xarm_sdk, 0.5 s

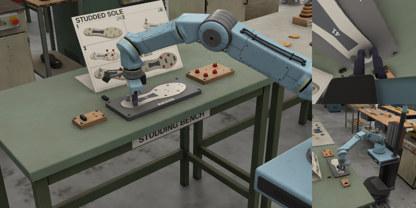R 679 276 919, 0 0 -100, -89 45 0, 15. Base. Camera -480 1065 1608, 71 -54 -45, -62 -79 -3
arm.set_servo_cartesian([678.9, 275.8, 919.3, 179.9, -0.1, -117.0])
arm.set_gripper_position(183)
base.move(0.0, 0.0, 0.0)

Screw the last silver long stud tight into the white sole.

arm.set_servo_cartesian([678.5, 275.6, 919.3, 179.9, -0.1, -117.0])
arm.set_gripper_position(304)
base.move(0.0, 0.1, 0.0)
